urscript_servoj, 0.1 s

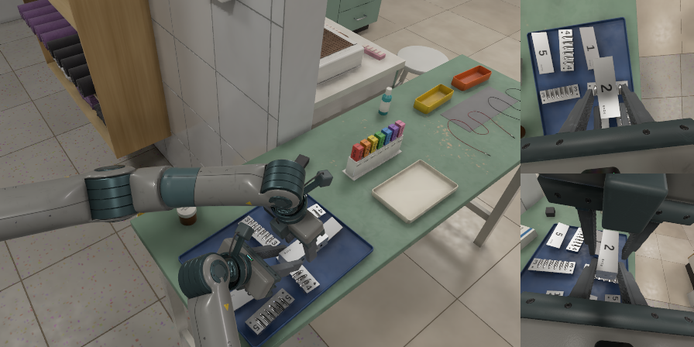R joints 50 18 -54 107 8 -87 53, 754 -56 117, 82 6 -57, 7 -100 0, 40. L joints 76 -5 -58 55 -135 98 52, 791 -53 127, 27 2 -96, 7 -100 0, 56. Torso joints 667. Camera 374 -442 921, 43 56 -71, 80 -60 1
servoj([0.8733, 0.3117, -0.9427, 1.8753, 0.1380, -1.5229, 0.9307]) # right
rq_move(176) # right
servoj([1.3274, -0.0824, -1.0099, 0.9552, -2.3548, 1.7039, 0.9009]) # left
rq_move(144) # left
set_torso([0.667])

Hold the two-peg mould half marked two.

servoj([0.8715, 0.3129, -0.9441, 1.8796, 0.1305, -1.5204, 0.9329]) # right
rq_move(254) # right
servoj([1.3184, -0.0747, -1.0118, 0.9733, -2.3594, 1.6976, 0.9093]) # left
